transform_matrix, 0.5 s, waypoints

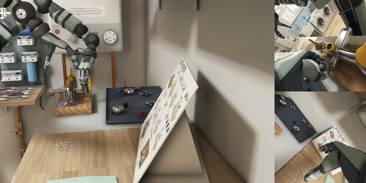R 402 -209 248, 0 0 -100, 100 0 0, 81, tips 13 -10 103, 18 89 104, 3 90 105, -11 90 102. L 468 159 108, 0 1 -100, 35 94 1, 32, tips 14 -17 105, 21 -61 106, 5 -61 105, -9 -35 49. Base. Camera 500 -1258 433, 14 95 -26, 99 -15 -2
right matrix: -0.001 1.000 -0.002 0.402 1.000 0.001 -0.001 -0.209 -0.001 -0.002 -1.000 0.248; gripper: 0.081; thumb: 0.013 -0.010 0.103; index: 0.018 0.089 0.104; middle: 0.003 0.090 0.105; ring: -0.011 0.090 0.102
left matrix: -0.935 0.355 0.004 0.468 0.355 0.935 0.006 0.159 -0.001 0.006 -1.000 0.108; gripper: 0.032; thumb: 0.014 -0.017 0.105; index: 0.021 -0.061 0.106; middle: 0.005 -0.061 0.105; ring: -0.009 -0.035 0.049
base: 0.000 0.000 0.000

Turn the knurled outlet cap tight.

right matrix: 0.000 1.000 -0.001 0.402 1.000 0.000 -0.001 -0.210 -0.001 -0.001 -1.000 0.248
left matrix: -0.867 -0.499 0.008 0.468 -0.499 0.867 0.005 0.159 -0.009 0.000 -1.000 0.109; gripper: 0.012; thumb: 0.013 -0.022 0.105; index: 0.020 -0.056 0.106; middle: 0.005 -0.056 0.105; ring: -0.009 -0.034 0.055
